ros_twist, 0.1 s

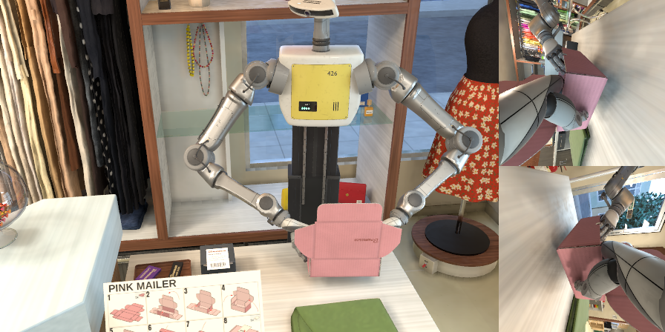R 519 -46 73, 70 18 -69, -13 98 12, 4, tips 17 43 132, 25 63 135, 6 64 136, -12 65 131. L 511 192 72, 68 -7 -73, 2 100 -8, 3, tips 19 -50 131, 25 -69 135, 7 -70 135, -12 -70 131. Base. Camera 1894 -119 1118, -89 -8 -45, -7 100 -3

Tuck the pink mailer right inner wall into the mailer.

right_twist: {linear: {x: 0.000, y: 0.000, z: 0.000}, angular: {x: 0.00, y: 0.00, z: 0.00}}
right_gripper: {position: 0.001}
right_thumb: {thumb_x: 0.000, thumb_y: 0.000, thumb_z: 0.000}
right_index: {index_x: 0.000, index_y: 0.000, index_z: 0.000}
right_middle: {middle_x: 0.000, middle_y: 0.000, middle_z: 0.000}
right_ring: {ring_x: 0.000, ring_y: 0.000, ring_z: 0.000}
left_twist: {linear: {x: 0.000, y: 0.000, z: 0.000}, angular: {x: 0.00, y: 0.00, z: 0.00}}
left_gripper: {position: 0.000}
left_thumb: {thumb_x: 0.000, thumb_y: 0.000, thumb_z: 0.000}
left_index: {index_x: 0.000, index_y: 0.000, index_z: 0.000}
left_middle: {middle_x: 0.000, middle_y: 0.000, middle_z: 0.000}
left_ring: {ring_x: 0.000, ring_y: 0.000, ring_z: 0.000}
cmd_vel: {linear: {x: 0.018, y: -0.039}, angular: {z: 0.05}}
